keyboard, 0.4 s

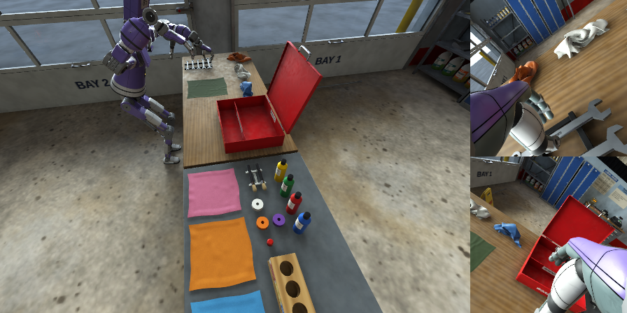R -304 469 1128, 0 100 0, 99 0 12, 96, tips 15 -12 123, 21 106 124, 4 106 125, -13 107 122. L -265 819 1886, 0 100 0, -98 0 -18, 30, tips 15 -25 124, 21 -70 125, 4 -70 125, -12 -71 122. Base. Camera 1734, -1 76 64, 100 2 0

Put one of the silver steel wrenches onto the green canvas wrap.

L> f4 z2 thumb 0 0 1 index -1 0 0
